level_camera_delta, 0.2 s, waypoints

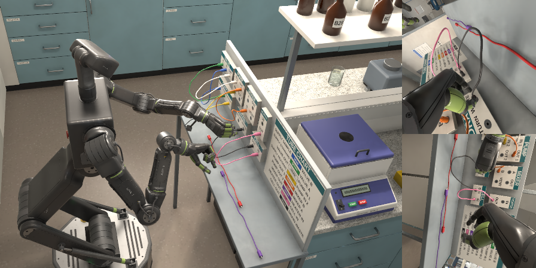R 127 1227 1207, 65 60 -47, 58 0 81, 12, tips 15 28 124, 15 66 126, 7 44 74, -10 40 66, -21 39 59. L 239 1261 1487, 91 26 31, -29 -11 95, 8, tips 15 -30 124, 15 -63 126, 6 -43 74, -10 -41 65, -21 -39 59. Base. Camera 1373, 5 66 75, 100 -7 0

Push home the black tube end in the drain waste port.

R501500500500500499499t500500500i500501499m500499500r500500500l501500499 L505501504500500500493t500496500i501506500m500500500r500501501l500501501 B500500500
